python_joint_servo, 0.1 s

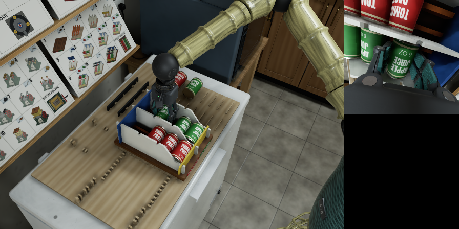R joints 129 52 46 108 -71 -73 -24, 708 -323 955, 0 0 -100, 92 -38 0, 53. Torso joints 576. Camera 600 485 1884, 6 -66 -75, -99 -14 4
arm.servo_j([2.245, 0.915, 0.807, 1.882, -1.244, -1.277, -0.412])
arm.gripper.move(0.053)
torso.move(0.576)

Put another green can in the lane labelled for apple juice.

arm.servo_j([2.231, 0.914, 0.799, 1.888, -1.260, -1.255, -0.404])
arm.gripper.move(0.043)
